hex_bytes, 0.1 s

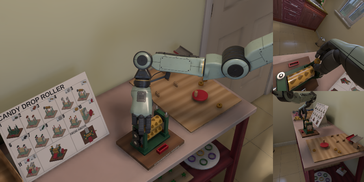R 33 1186 1154, -1 100 0, -9 0 -100, 25, tips 20 34 148, 31 78 149, 8 78 149, -13 50 72. Base. Camera 1358, 0 66 75, 100 0 0

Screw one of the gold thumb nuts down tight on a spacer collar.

7FC8018027FE80B742D5680081A8008007E68008007E7800800800800800800800
